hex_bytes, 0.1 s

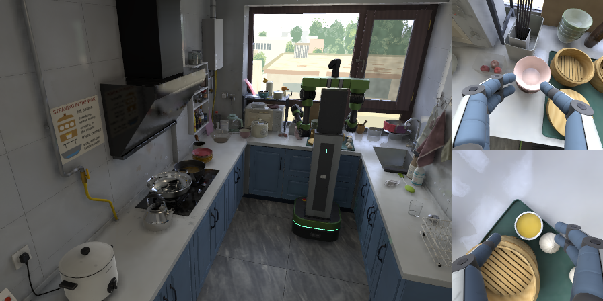R 1437 1115 3333, 30 94 16, 47 1 -88, 88, tips 0 -53 146, 12 52 147, -12 52 147. L 840 972 3290, 13 72 68, 98 0 -19, 40, tips 0 29 146, 12 -28 147, -12 -28 147. Base. Camera 1437, 0 38 92, 100 0 0

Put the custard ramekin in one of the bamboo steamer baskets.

8008008008008008004DF800800800800800800800800800800800800800800800AEA800800800800800800800800800800800800
